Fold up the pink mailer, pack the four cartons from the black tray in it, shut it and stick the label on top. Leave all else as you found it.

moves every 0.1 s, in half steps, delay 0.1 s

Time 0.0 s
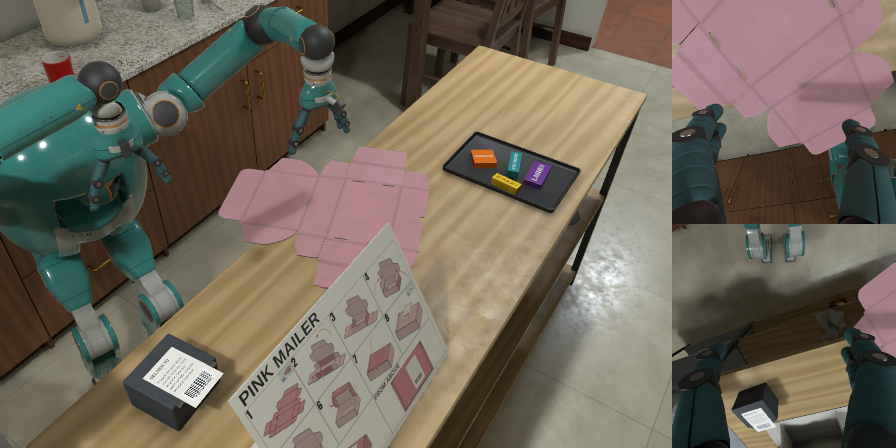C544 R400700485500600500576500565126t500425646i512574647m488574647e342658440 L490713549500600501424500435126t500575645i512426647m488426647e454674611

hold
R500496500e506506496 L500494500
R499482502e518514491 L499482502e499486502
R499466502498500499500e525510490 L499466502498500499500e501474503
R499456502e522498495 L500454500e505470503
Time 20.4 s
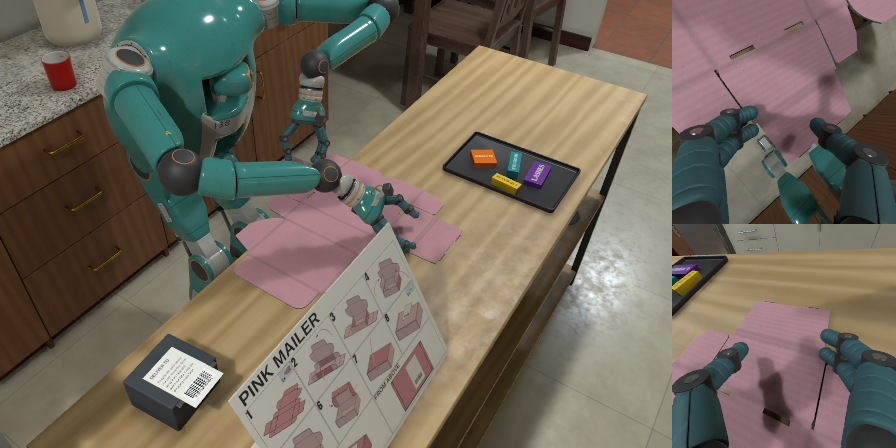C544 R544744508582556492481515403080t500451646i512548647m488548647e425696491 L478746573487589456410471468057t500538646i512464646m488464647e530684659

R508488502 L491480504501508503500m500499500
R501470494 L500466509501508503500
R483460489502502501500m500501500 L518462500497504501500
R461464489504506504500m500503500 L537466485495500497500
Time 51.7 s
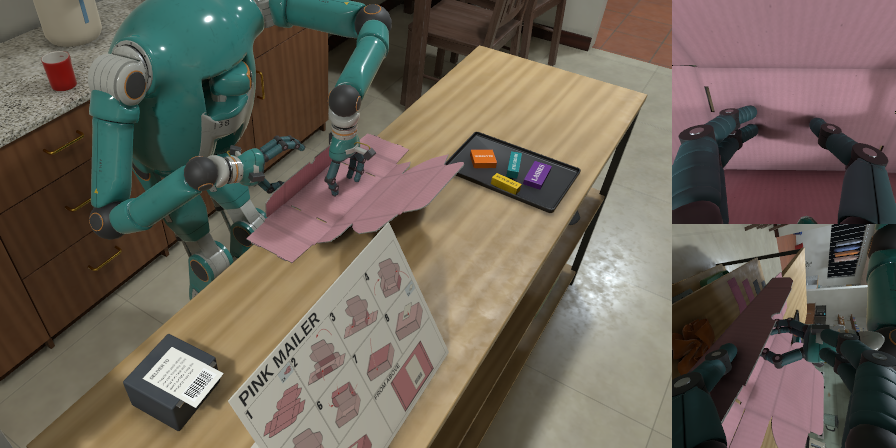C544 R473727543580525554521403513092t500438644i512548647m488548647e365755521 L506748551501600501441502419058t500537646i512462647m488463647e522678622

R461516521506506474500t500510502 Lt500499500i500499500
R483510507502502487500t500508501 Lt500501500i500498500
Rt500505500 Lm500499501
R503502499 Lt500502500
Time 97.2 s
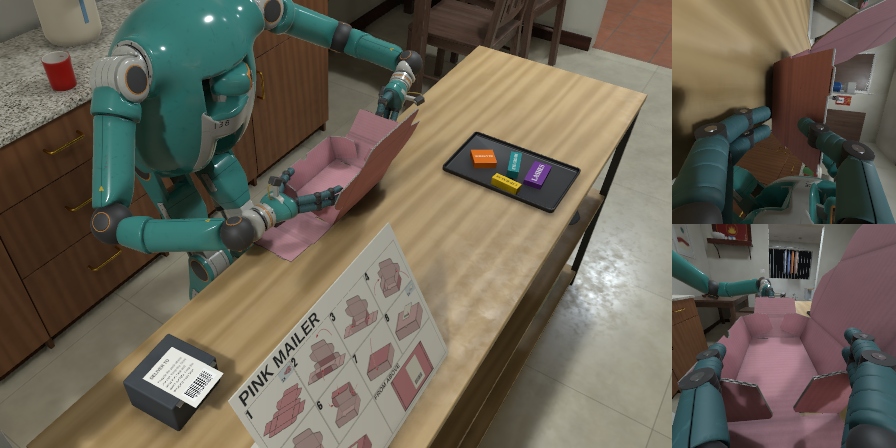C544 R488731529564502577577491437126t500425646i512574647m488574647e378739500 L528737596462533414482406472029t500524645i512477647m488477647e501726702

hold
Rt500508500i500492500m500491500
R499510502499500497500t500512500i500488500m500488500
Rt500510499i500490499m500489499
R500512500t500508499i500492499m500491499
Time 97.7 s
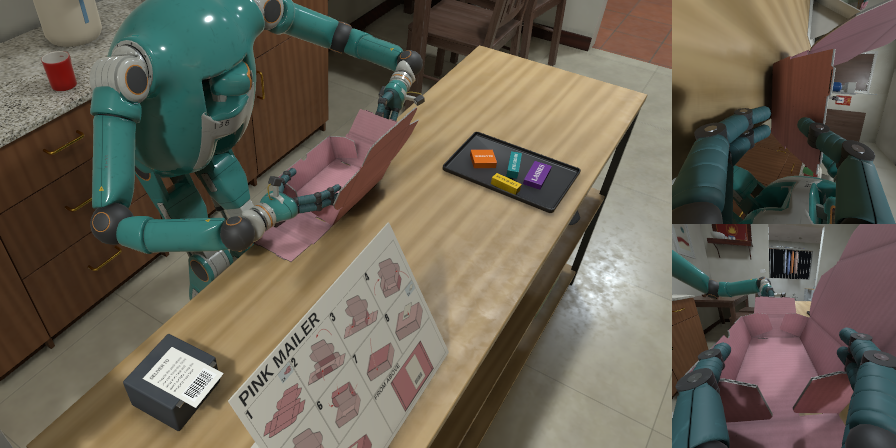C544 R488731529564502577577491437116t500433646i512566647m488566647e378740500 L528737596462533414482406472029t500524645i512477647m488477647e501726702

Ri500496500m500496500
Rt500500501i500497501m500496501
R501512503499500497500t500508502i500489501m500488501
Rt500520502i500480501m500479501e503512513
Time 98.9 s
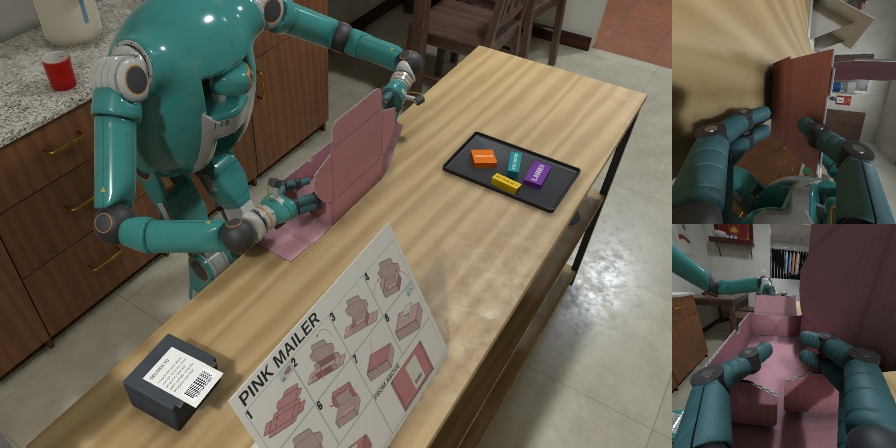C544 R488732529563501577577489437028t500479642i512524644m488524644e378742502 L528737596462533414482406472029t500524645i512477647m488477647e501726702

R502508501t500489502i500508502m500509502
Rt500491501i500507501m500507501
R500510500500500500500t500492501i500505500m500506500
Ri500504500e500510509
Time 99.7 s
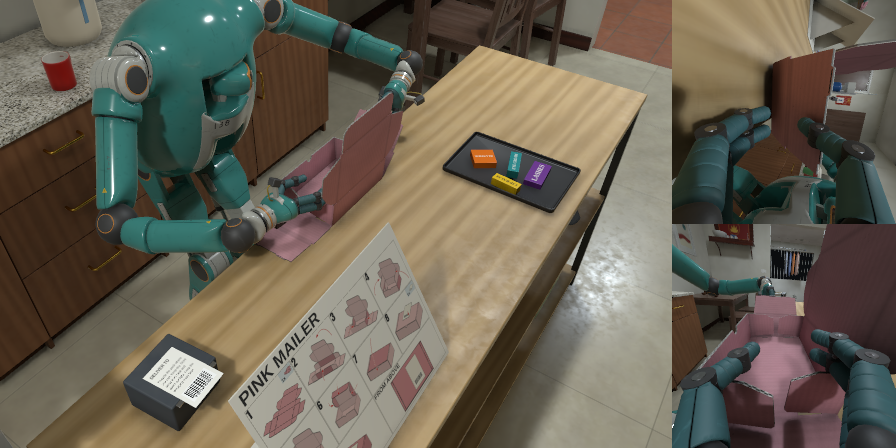C544 R488732529563501577577488437056t500464645i512537647m488537646e379743503 L528737596462533414482406472029t500524645i512477647m488477647e501726702

Rt500516498i500481498m500482498
Rt500523495i500477496m500477496e500512513
R499512502501500498500t500521493i500480495m500480495
R499512502t500511497i500492498m500491498
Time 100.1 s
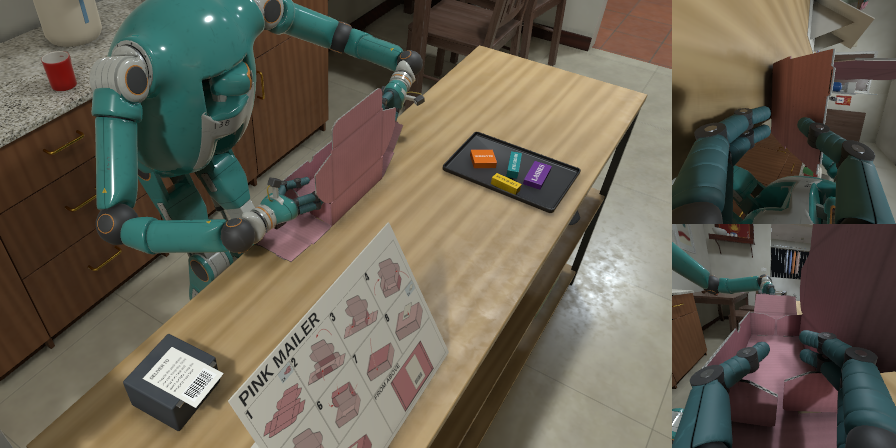C544 R488732529563502577577487437026t500479643i512521645m488522645e379743504 L528737596462533414482406472029t500524645i512477647m488477647e501726702

Rt500499501i500502501m500500501
R502512501498500499500t500492504i500508503m500505502e503510513
R502514501t500490504i500509503m500505502e504514513
Rt500491503i500507502m500506501e501512512
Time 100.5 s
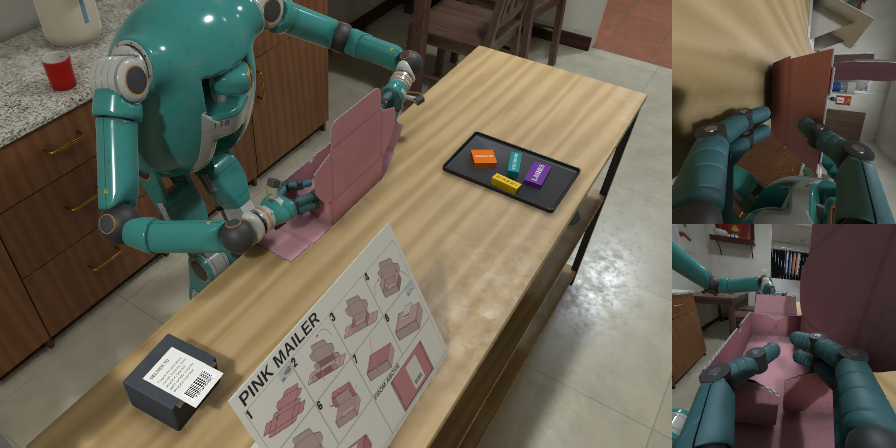C544 R487732529563501577577486437014t500486642i512516644m488518645e379744505 L528737596462533414481406473029t500524645i512477647m488477647e501726702

Rt500492502i500505501m500506501
R499516502499500497500t500492501i500504500
Rt500493501i500503500m500505501
Rt500493501
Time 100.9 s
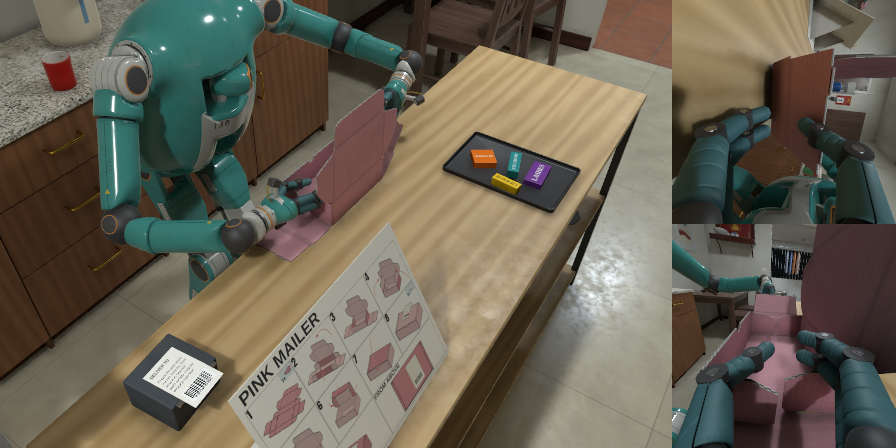C544 R488732529563501577577486437025t500481644i512523646m488521645e380745506 L528737596462533414482406472029t500524645i512477647m488477647e501726702

Ri500502501m500504501
Rt500494501
Rt500494501 L497498496i500501500m500501500
L489486481498498499500t500497499i500503499m500503499
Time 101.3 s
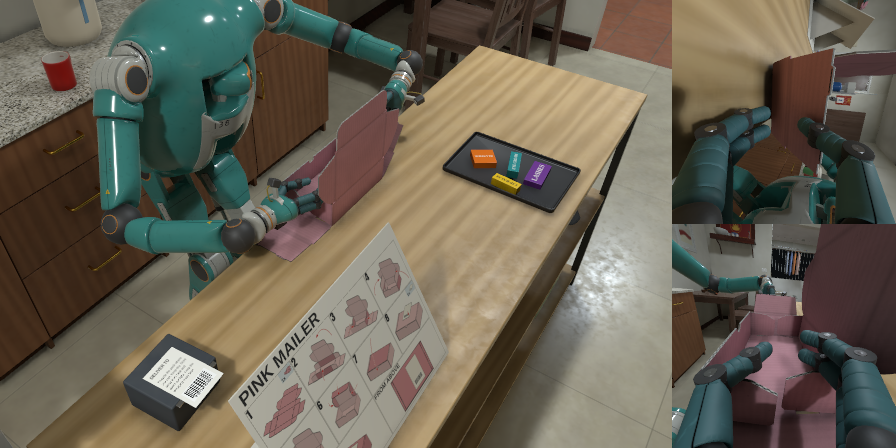C544 R488732529563501577577486438029t500479644i512526647m488524646e380745506 L528737596462533414482406472029t500524645i512477647m488477647e501726702

L479476465497498501500t500495499i500504499m500504499
L472474457t500499500i500500499m500500499
Rm500503500 L470478454503500499500t500504500i500496500m500496500
L469486451504500497500t500515501i500485501m500485501
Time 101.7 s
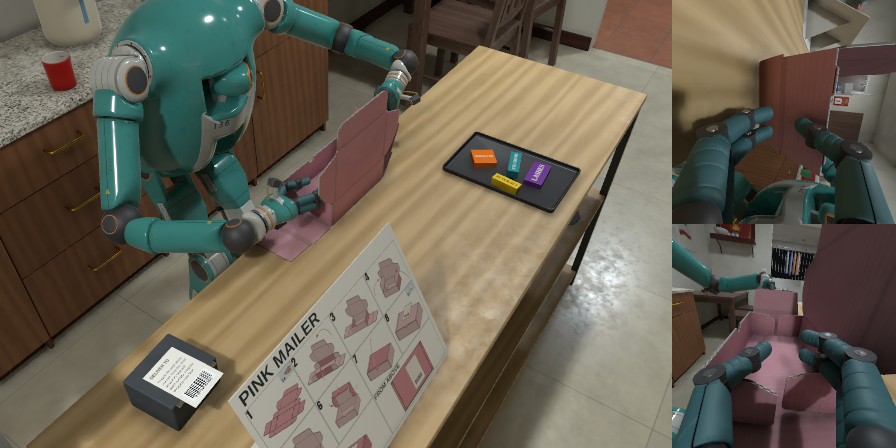C544 R488732529563502577577486438030t500478644i512526647m488524646e380745506 L525734591463532413482405473023t500520644i512480646m488480646e502726700

L469494451504500497500t500519501i500483501m500483501
L467500450504500497500t500518501
L468504453507500495500t500509500i500498500m500498500
L471512463518496487500t500503500
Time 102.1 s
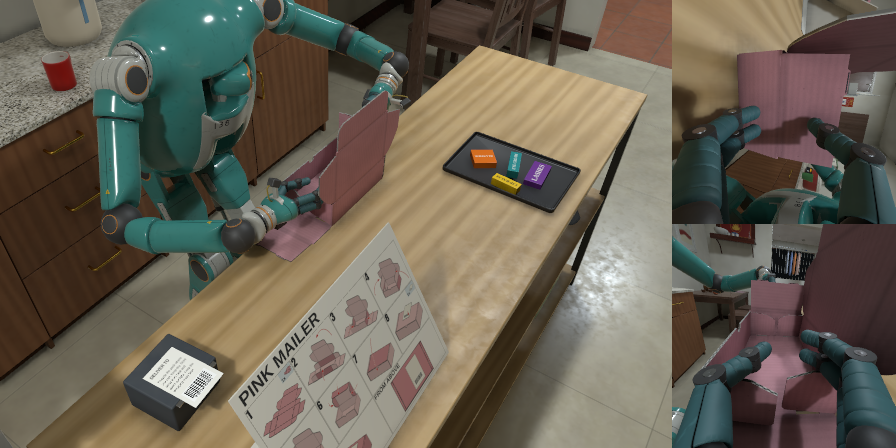C544 R488732529563502577577485438031t500478644i512526647m488525646e380745506 L516731579463535414480407471056t500537645i512464647m488464647e506725695

L475518474529494478500t500499500
Rt500495501 L481516484535496475500t500498500i500502500
L488510487538500474500t500499500i500502500m500502500
L493514487539500475500t500494499i500504499m500504499
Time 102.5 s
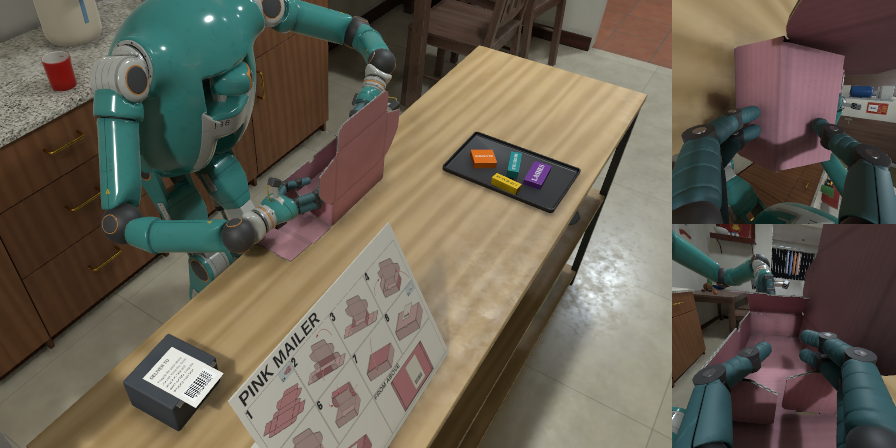C544 R488732529563502577577485438031t500477644i512526647m488525646e380745506 L512735574472555421468418453057t500540645i512466647m488466646e514716691

L492518489539500475500
L492520489538500474500t500494500i500504500m500504500
L491522491535500475500t500494500i500503500m500503500
L489524495530498475500t500496500m500503500
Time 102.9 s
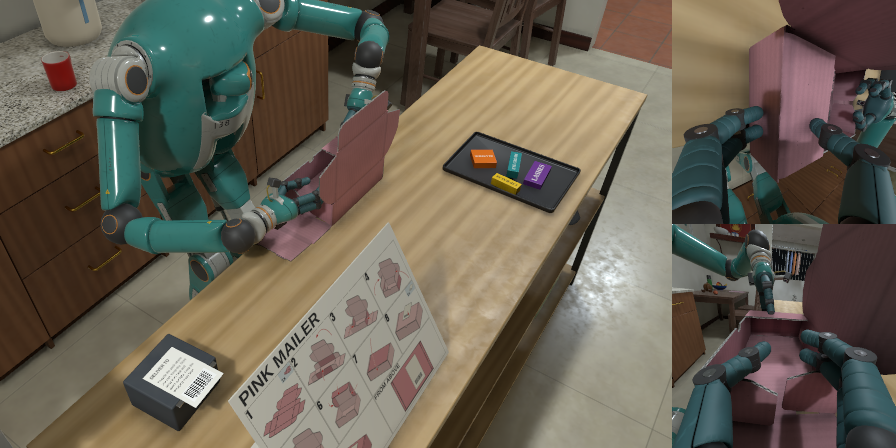C544 R488732529563502577577486438032t500477645i512526647m488525646e380745506 L511738572486579441455442433050t500536645i512470646m488469646e522707679

L487524498529498474500t500498500m500503500
L487524500528498476500
L487522498525498477500t500496500i500503500m500505500
L491518500518498482500
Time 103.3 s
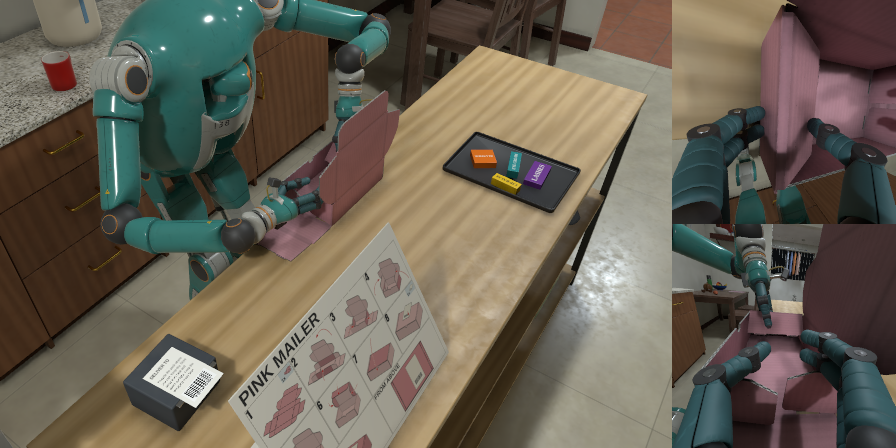C544 R488732529563502577577486438032t500477645i512526647m488525646e380745506 L509742572502590457448464423046t500534645i512472646m488471646e526705666

L496512504509498487500t500496500i500503500
L497512505505498489500t500495499i500504499m500506499
L497510505504500491500t500494499i500505499m500506499
L497510505504500491500t500493499i500505499m500506499
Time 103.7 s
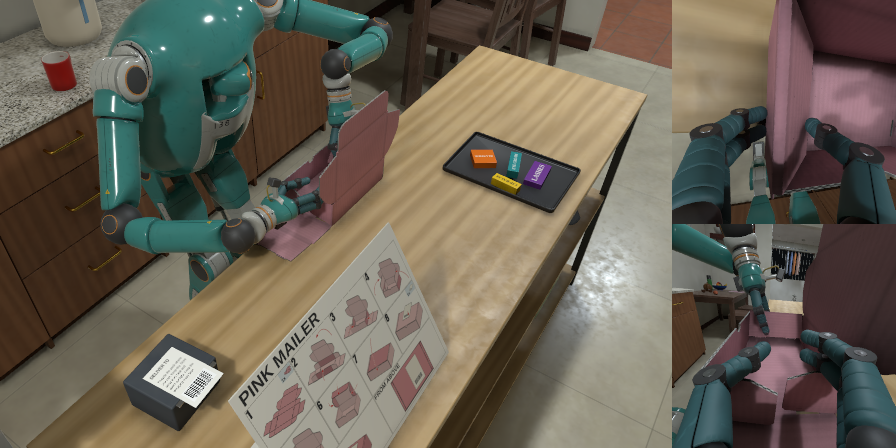C544 R488732529563502577577486438032t500477645i512526647m488525646e380745506 L508745573516593467446480418040t500531645i512475646m488474646e526704660

L497510505504498491500t500493499i500505499m500506499
Lt500492499i500505499m500507499
Lt500492499i500506499m500507499
Lt500492499i500507499m500508499
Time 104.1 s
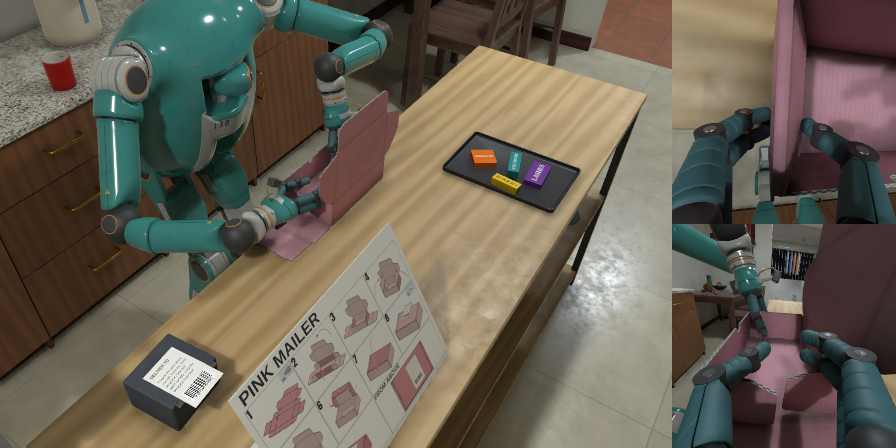C544 R488732529563502577577486438032t500477645i512526647m488525646e380745506 L508746574522593470445486418031t500526644i512479645m488478645e526705658

Lt500492498i500508498m500510498
L499500497t500492498i500510498m500511497
Lt500492498i500511498m500512497
Lt500492497i500511497m500513496
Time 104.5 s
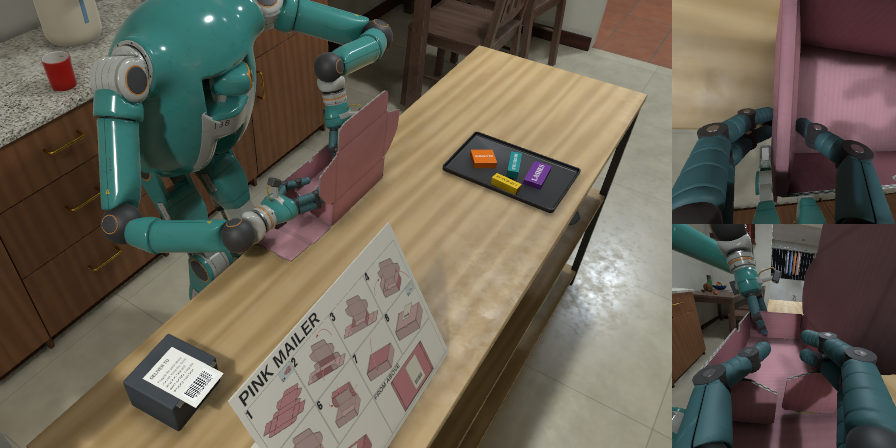C544 R488732529563502577577486438032t500477645i512526647m488525646e380745506 L508747574522593470445486417021t500520644i512482645m488481645e526705658

Lt500494498i500509497m500510497
Lt500499500i500506499m500507499
Lt500502502i500503500m500504500
Lt500504502i500502500m500503500
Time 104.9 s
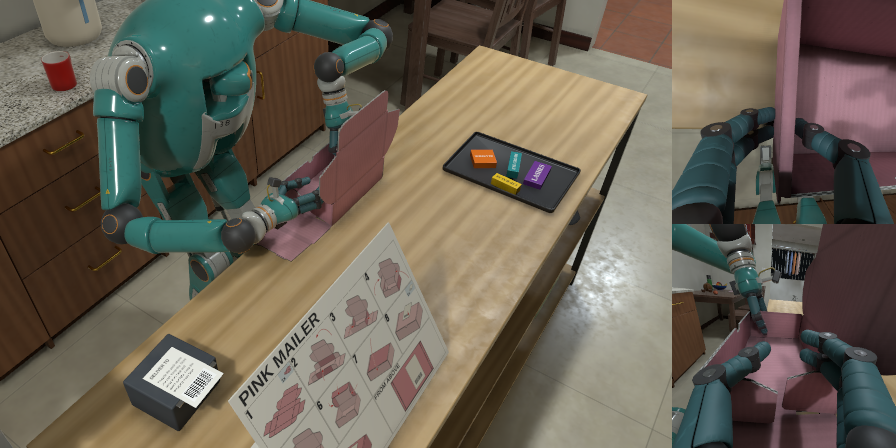C544 R488732529563502577577486438032t500477645i512526647m488525646e380745506 L508747575522593470446486417015t500516643i512484645m488483645e526705658

Lt500504501i500501499m500502499
Li500502499
Lt500502500i500502499m500502499
Li500502500
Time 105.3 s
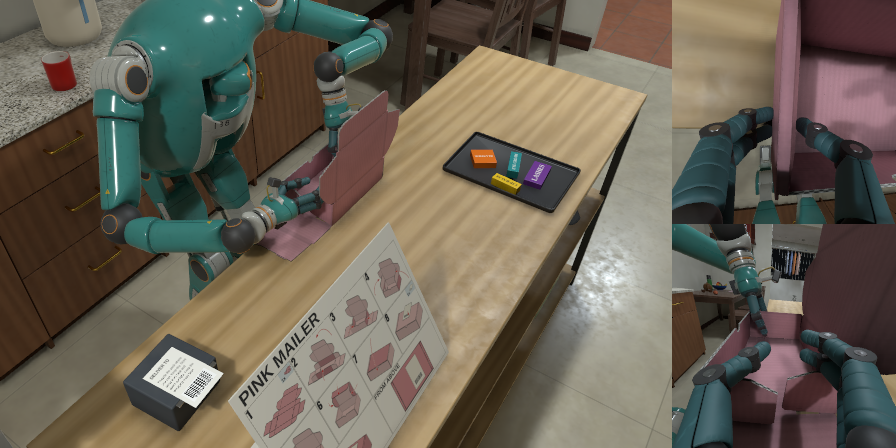C544 R488732529563502577577486438032t500477645i512526647m488525646e380745506 L508746574522593470445486417023t500522645i512482646m488481646e526705658

Lt500501500i500501500
Li500503499m500504499
Lt500498500i500504499m500505499
Lt500497500i500505499m500507499
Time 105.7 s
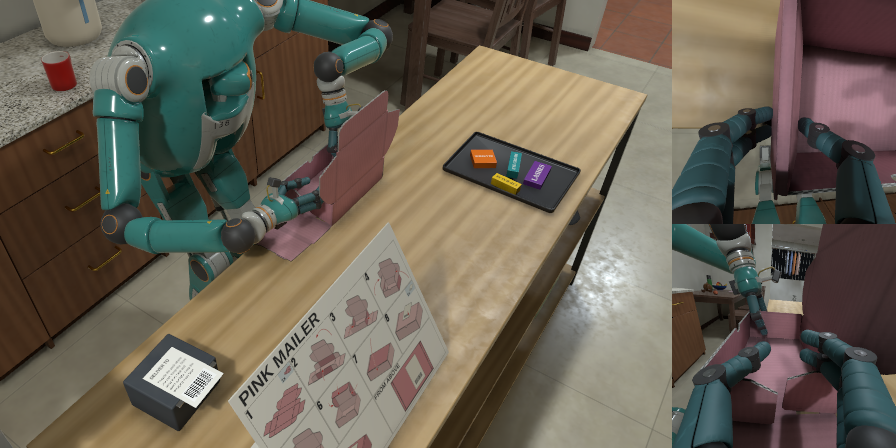C544 R488732529563502577577486438032t500477645i512526647m488525646e380745506 L508746574522593470445486417026t500524645i512481646m488480646e526705658

R499508502i500501500 L500502496500504500500t500496499i500506498m500507498
R499484502t500494501i500502500m500503501 L504504497500508500500t500497499i500504499m500505499
R501462503504502502500t500503501i500494500m500496501 L505506498500510500500t500499499m500504499
R507454508513510511500t500504500i500494499m500496500 L504504500t500501500i500501500m500501500
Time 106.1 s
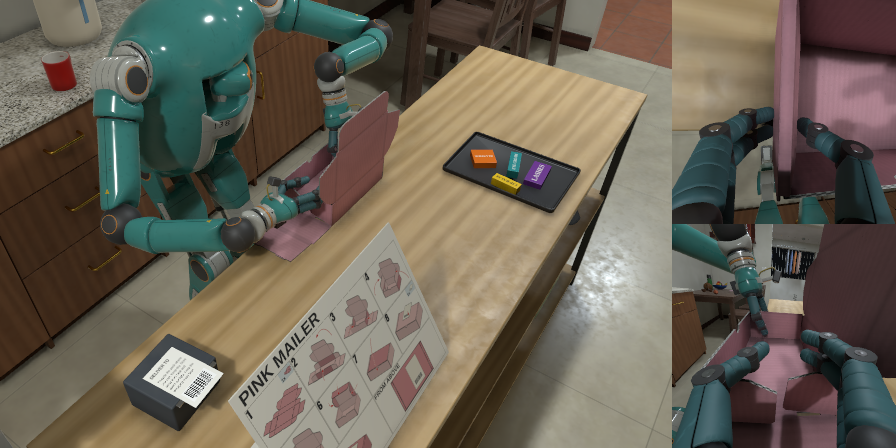C544 R487731529563502578577486438036t500474645i512527647m488526646e380745505 L508747574521593470443486419022t500522645i512483645m488483646e526705659

R513468515524516523500t500505500i500494500m500494500
R519484521533522532500t500505500i500495500m500494500 Li500499501m500499501
R522492522539526539500t500505500i500495500m500495500
R521496524539526542500t500505500i500495500m500495500 Lm500499500
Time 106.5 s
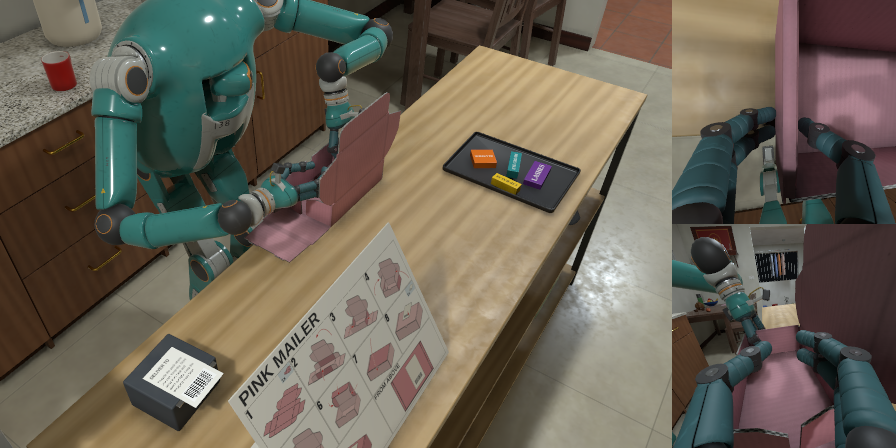C544 R490723532571501570570509429025t500479645i512521647m488521647e377743503 L508747574520593469441486421023t500524645i512483646m488483646e526704660

R521496524538526541500t500505500i500495500m500494500 Li500499500
R521496521535524538500t500505500i500495500m500495500 Lt500500501m500499500
R518496518534522535500t500505500i500495500m500494500
R516496517530520533500t500505500i500495500m500494500
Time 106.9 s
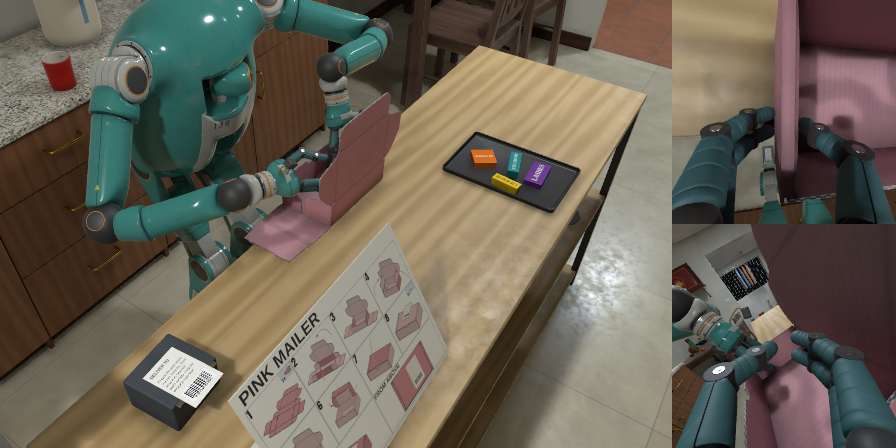C544 R495722537582506557547548426012t500485645i512515647m488515647e375736497 L508747574520593469441486421025t500524645i512482646m488482646e526704660

R516496517530518530500t500505500i500495500m500494500e517472479
R516496517528518529500t500505500i500494500m500494500e523522516
R519496521532520534500t500505500i500494500m500494500e537550538
R521494520536526540500t500502499i500498499m500497499
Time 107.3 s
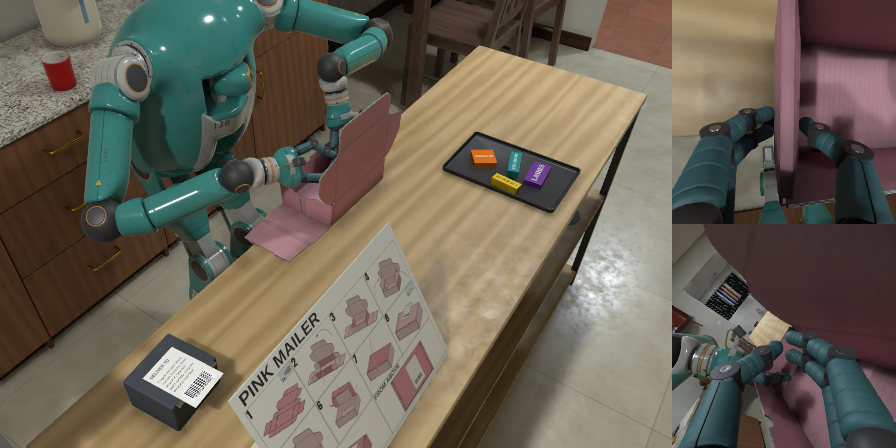C544 R499721541587514547524572435000t500491646i512509647m488508647e378732494 L508747574520593469441486420026t500525646i512482646m488482646e526704660

R524492519539528542500t500511495i500491496m500491496
R526492520541528543500t500519489i500485492m500485492
R527494522539528542500t500520489i500484493m500484492e578510528
R530494524536526540500t500512494i500491496m500490495e580496520
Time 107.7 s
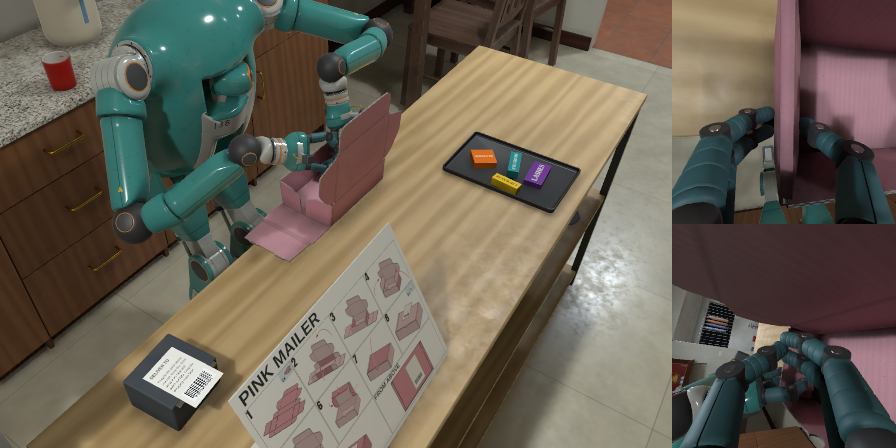C544 R504720545588529537488590458000t500497644i512503645m488503646e391741503 L508747574520593469441486420026t500525646i512482646m488482646e526704660

R538498532529520532500t500505498i500496499m500495498e580494524
R549504540521514521500t500498501i500501501m500501501
R561508548512508513500i500501500
R565512553
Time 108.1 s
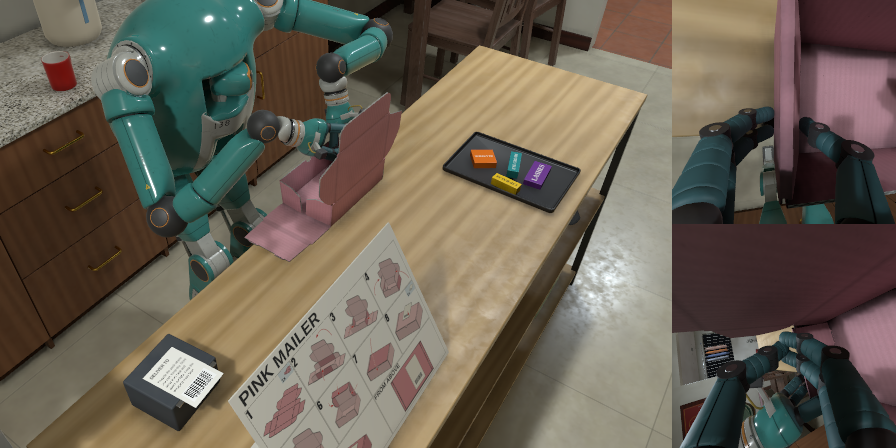C544 R513720552585543532461590482000t500496644i512503646m488503646e409740509 L508747574520593469441486420026t500525646i512482646m488481646e526704660

R555516552m500499499
R542518546
R531518540
R526518538
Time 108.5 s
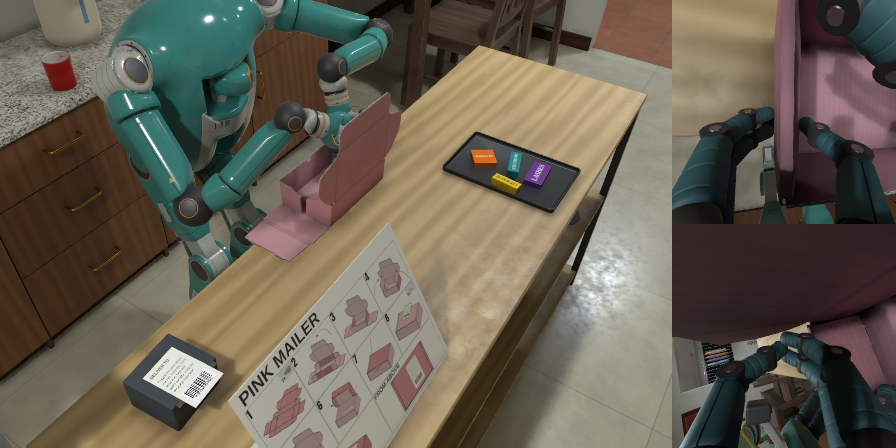C544 R525723563584544532459590484000t500496644i512504646m488504646e420740517 L508747574520593469441486420026t500525646i512482646m488481646e526704660

R516522526i500499500
R508528511
R500532500
R496536498
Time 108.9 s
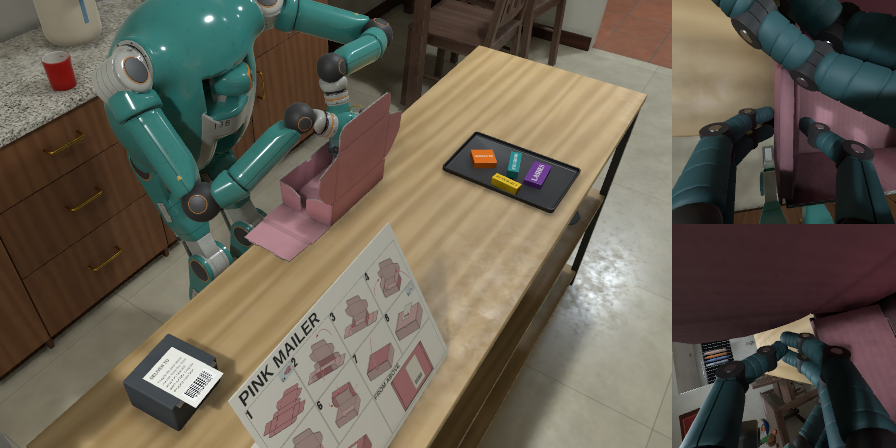C544 R529727569584544532459590484000t500496644i512504646m488504646e422742522 L508747574520593469441486420026t500525646i512482646m488481646e526704660

R499536497 Lt500499499
R501532498m500503501
Rm500505501
Rt500503499i500504501
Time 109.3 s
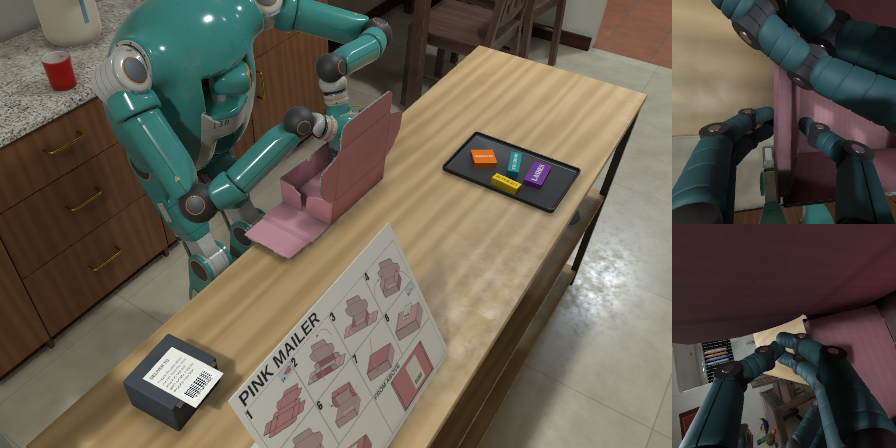C544 R528729569584543532460590484000t500493645i512500645m488498645e421742521 L508747574520593469441486420026t500525646i512481646m488481647e526704660

R501528498502502501500 Lt500499500i500501500m500501500
Lt500498500
Rt500502498m500506501 Li500502500m500502500
hold
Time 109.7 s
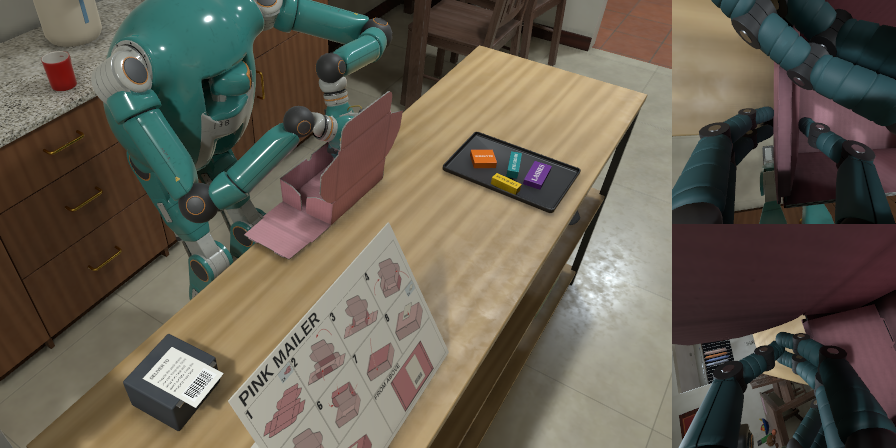C544 R528729569584544532459590484000t500492645i512499645m488498645e421742522 L508747574520593469441486420026t500524645i512481646m488481647e526704660

R503522499 Lt500496499i500504499m500504499
R504506502 Lt500491497i500508497m500508497
R504494504 L502500501t500485495i500512496m500512496
R503490504m500505501 L504498502t500485495i500512496m500512496
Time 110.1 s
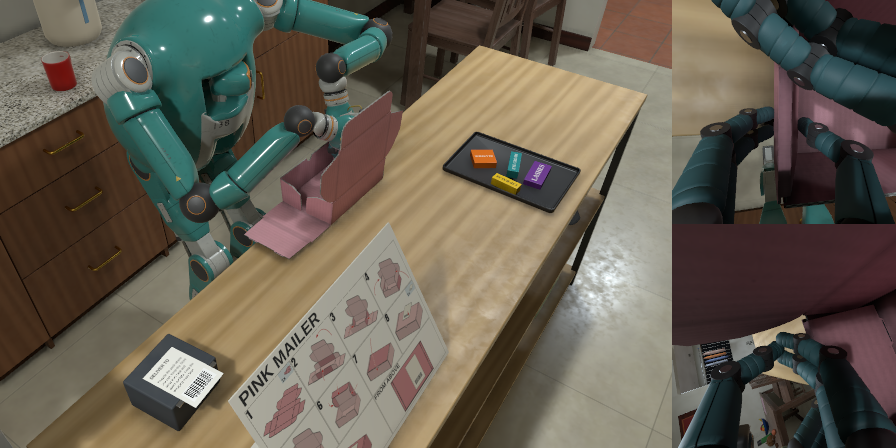C544 R529729569584544532459590484000t500492644i512500645m488499645e422742522 L508747574520593469441486420023t500523645i512482646m488482647e526705660

R501492503 Lt500486495i500513496m500512496
R500496500 Lt500487495i500512496m500512496
L502500501t500487495
Rt500501500 Li500511496m500511496
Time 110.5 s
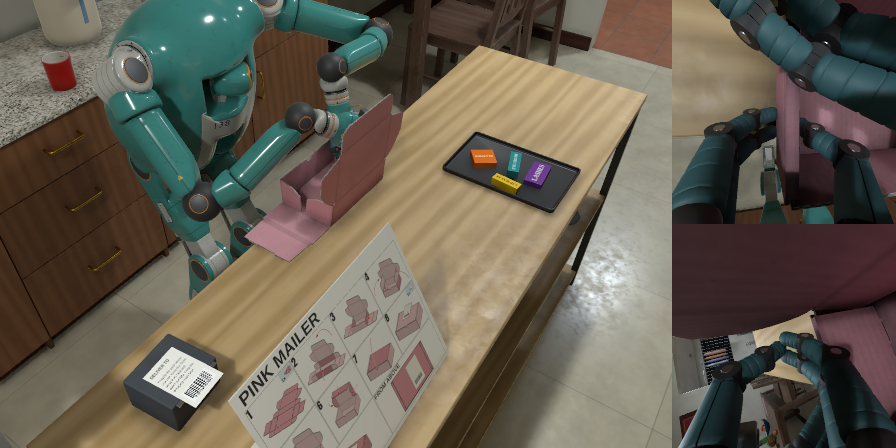C544 R529727569584544532459590484000t500494644i512503646m488504646e423741522 L509747575520593469441486420014t500518644i512487645m488486645e526704660

L501502503
hold
Rm500499500 L501500503
Rt500501500i500499500
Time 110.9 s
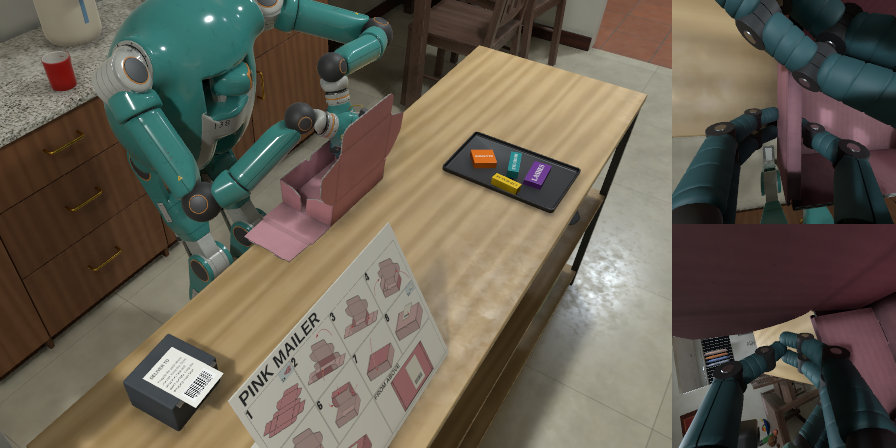C544 R529727569584544532459590485000t500494644i512504646m488504646e423741522 L509747575520593469441486420013t500518644i512488645m488487645e526704661

hold
hold
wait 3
R499500502t500502500 L499502502
hold
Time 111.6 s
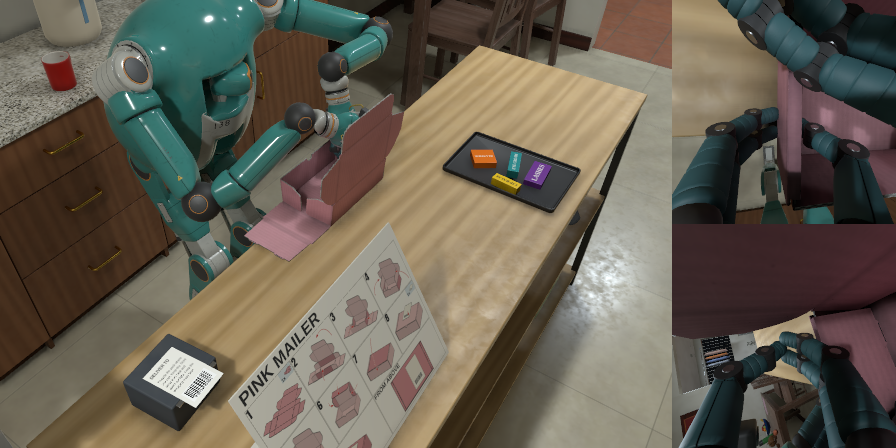C544 R529727569584544532459590485000t500494644i512503646m488503646e423742522 L509747575520593469441486420013t500518644i512488645m488487645e526704661

hold
hold
R498512499
R496524498
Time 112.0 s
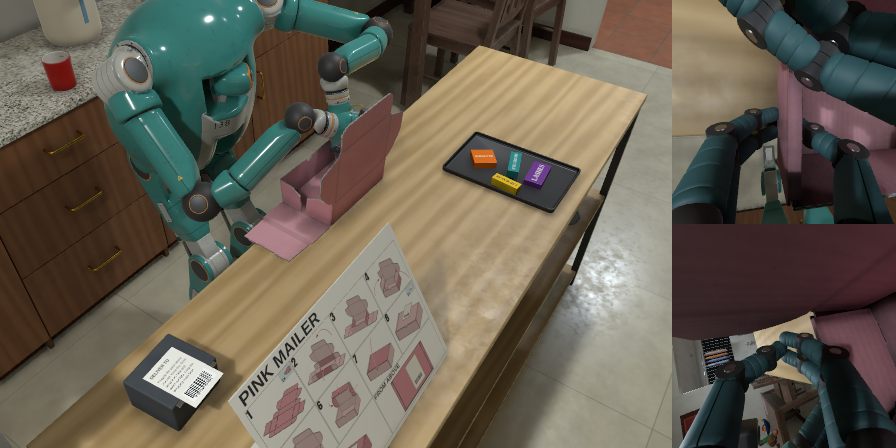C544 R529727570584544532459590485000t500495645i512503646m488504646e423742522 L509747575520593469441486420013t500518644i512488645m488488645e526704661

R496532496
R499540493
R499544493t500502499 Lt500488496i500511496m500511496
R499548493t500502499i500503501m500505501 L500498500500502500500
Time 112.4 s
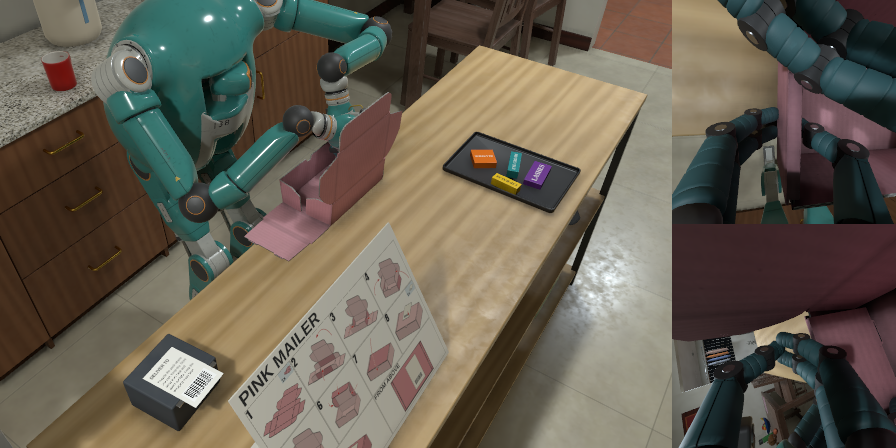C544 R528728570584543532460590485000t500492646i512499645m488498645e421742522 L509748576520593469441487420013t500517644i512488645m488487646e526704661

Ri500505501 Lt500486495i500513495m500513495
Rm500508502 Lt500483493i500515493m500515493
R502544492m500509502 Lt500481492i500517493m500516493
hold
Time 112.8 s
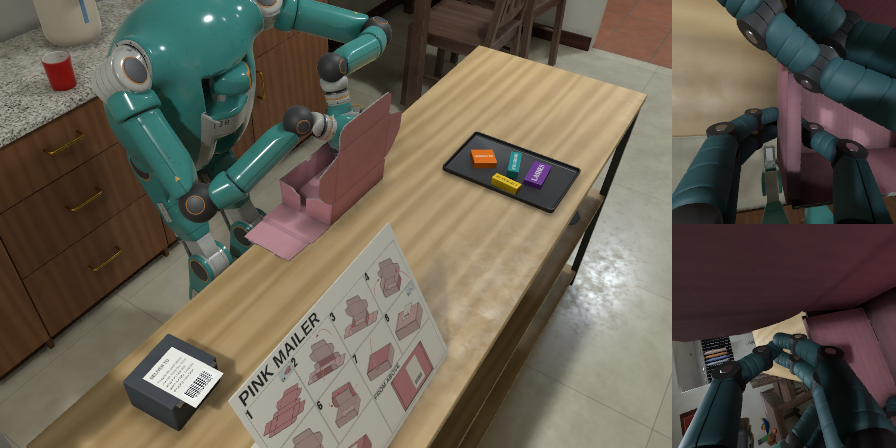C544 R528729570584544532459590484000t500490646i512496643m488495644e421742522 L509748576520593469440487421012t500517645i512488646m488488646e526704661

Rt500504498 Lt500481491i500518492m500517492
Rm500510502
hold
Rt500505498
Rm500510502 Lt500485494i500513494m500513495
Lt500495498i500505498m500505498
Rt500504498 Lt500501500i500499500m500499500
Rm500511502 Lt500502500i500498500m500498500
Lt500503500i500497500m500497500
hold
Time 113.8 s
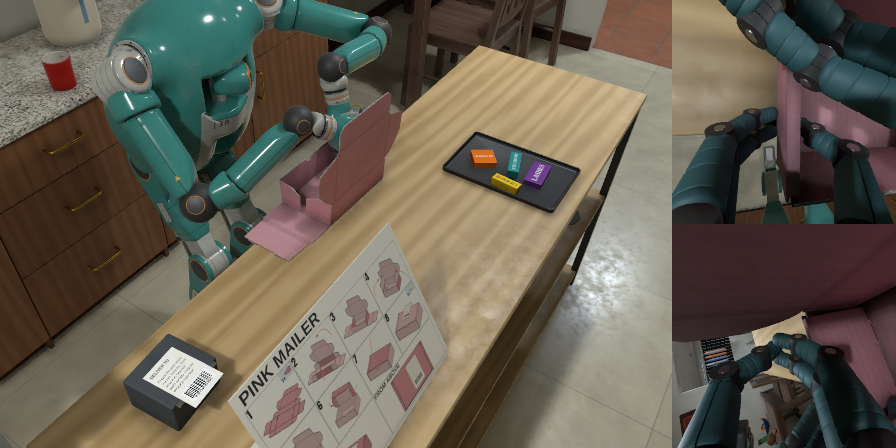C544 R528729570584544532459590484000t500489645i512496643m488494644e421742522 L509747576520593469440487421017t500519645i512485646m488485646e526704661

Rt500504498 Lt500501500
Lt500499500i500497500m500497500
Rt500503499m500512503 Lt500499500i500496500m500497500
Rt500503499m500513503 Lt500500501m500497500
hold
